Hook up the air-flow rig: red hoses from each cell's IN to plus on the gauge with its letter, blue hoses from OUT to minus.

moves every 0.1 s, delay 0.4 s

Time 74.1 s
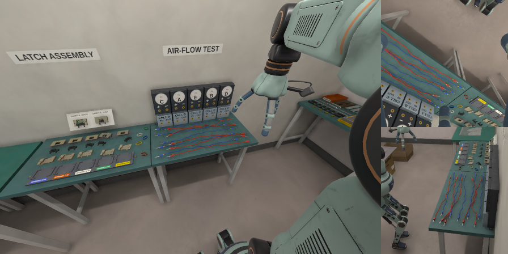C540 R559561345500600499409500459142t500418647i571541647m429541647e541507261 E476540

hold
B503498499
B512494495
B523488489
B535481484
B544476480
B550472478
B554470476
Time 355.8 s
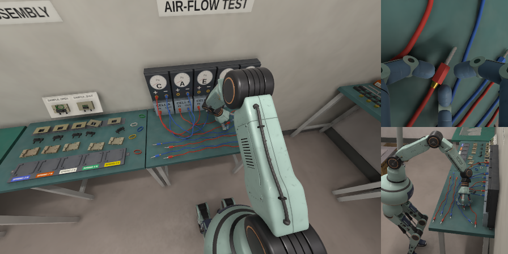C554 R565668388560580511554471421027t500478633i518511633m482511633e537552326 E490554

R492488509
R494492505
hold
hold
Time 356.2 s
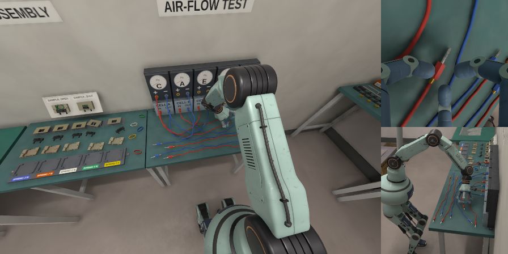C554 R563662390560580511554471421027t500478633i518511633m482511633e537550324 E490554

hold
R502500497504497499500t500489501i510506502m490506502
R504499493508494499500t500486507i518510513m482510513
R505499491511492502500t500479514i517510513
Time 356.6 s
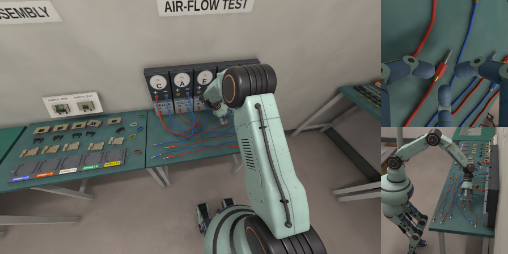C554 R561659392560580511554471421027t500478633i518511633m482511633e536549323 E490554

R506499491512491505500t500486512i513507511m487507511
R506499491511491508500i506503504m494503504
R505499491510492510500
R504499492508494513500
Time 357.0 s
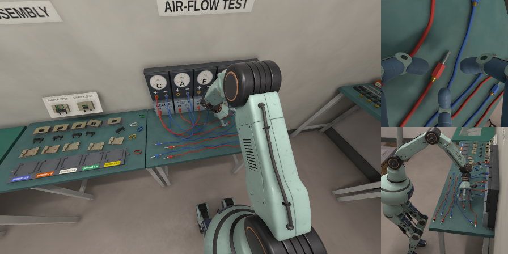C554 R562658390559578521558477422051t500468637i529517640m471517640e536546321 E490554

R504499493507495515500t500499500
R505499493505496516500t500499500
R505499493503497516500
R505499494501498517500
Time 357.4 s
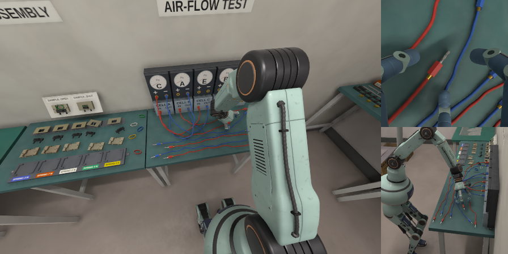C554 R564658387545580540569497428072t500457647i538522647m462522647e541537315 E490554

R504499495499499517500
R505500493496499517500
R504499494494499516500
R504498495491499515500
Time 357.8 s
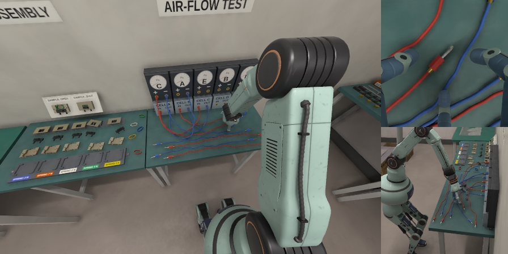C554 R565658384524585547571518432073t500456647i539522647m461522647e548530310 E490554

R504499494487499512500
R506501492485499507500
R505501493484498503500
R505501493483498500500
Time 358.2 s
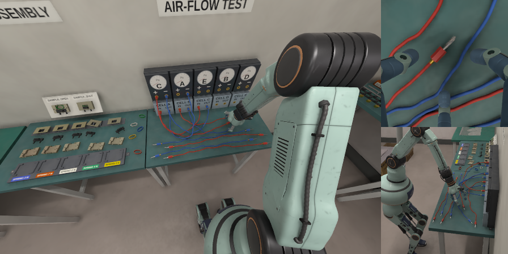C554 R566657381501591541566530431073t500456647i539522647m461522647e555528308 E490554

R504501494483499496500
R503501495484499493500
R503502495486498491500
R502504496487498489500
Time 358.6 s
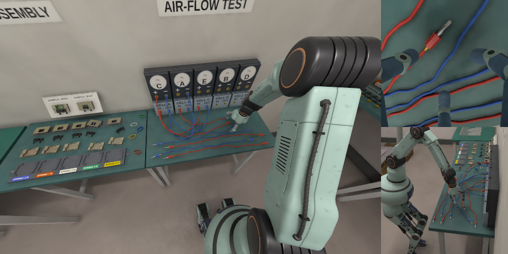C554 R568658377493598519565519427073t500456647i539522647m461522647e560530310 E490554

R501506497488499489500
R501508498491499490500
R501510498493499492500
R500511499495499496500
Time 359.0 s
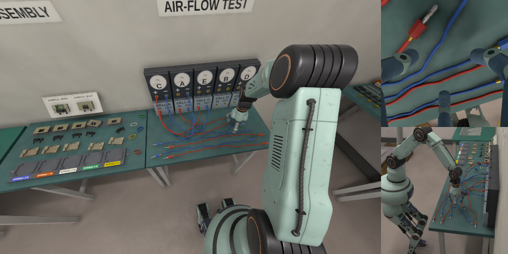C554 R570658373504600496567495426073t500456647i539522647m461522647e558534314 E490554

R500510499
R502506496
R504502493
R505500491
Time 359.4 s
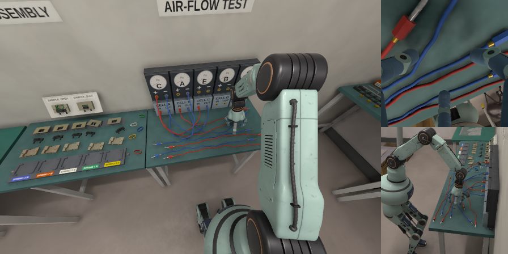C554 R571662372517597483566476429073t500456647i539522647m461522647e555541319 E490554

R505500490
R505500490
R505499492
R503491495502500501500
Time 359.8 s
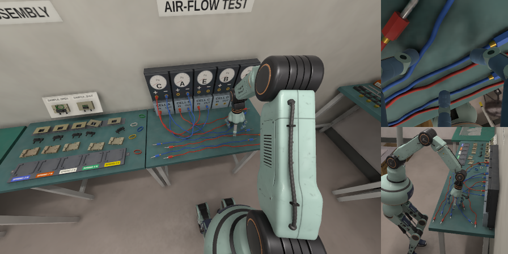C554 R572664370517597482566475429073t500455647i539522647m461522647e555542321 E490554

R500483500505500503500t500505495i495497493m505497493
R499482502509500507500t500510491i489494486m511494486
R498487503511500511500t500512487
R497491506514499512500t500512490i491495492m509495492
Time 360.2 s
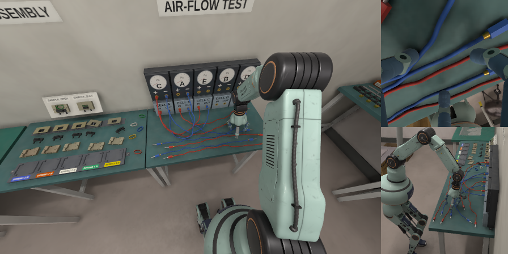C554 R575664366517597483566476429073t500455647i539522647m461522647e556540319 E490554

R496494508515498511500i491495497m509495497
R494497509516498508500i491495499m509495499
R493498510518498505500t500502499i495497499m505497499
R493500511518497500500t500504500i497498500m503498500
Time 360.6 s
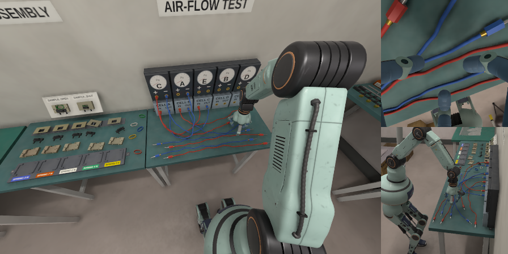C554 R573657368505600497568494427049t500467636i528516634m472516634e558532312 E490554

R493501511517497496500t500506500
R492501511515497492500t500500499i496498499m504498499
R492501511512496488500t500499498i494497497m506497497
R493502510509496485500t500500499i498499499m501499499
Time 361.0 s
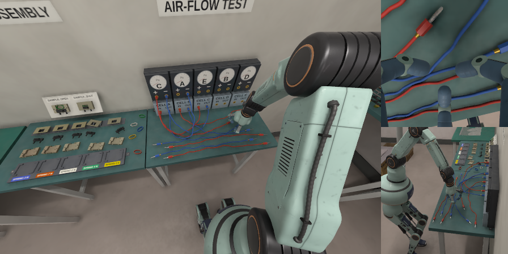C554 R570656373495597522570519432033t500473633i520511633m480512633e560528307 E490554

R493502510506497483500t500504499i497499498m502498498
R493501510503497482500t500501501i502501501m498501501
R493502510500498481500t500502501i503502501m498502501
R492503510498499481500t500501501m497502502
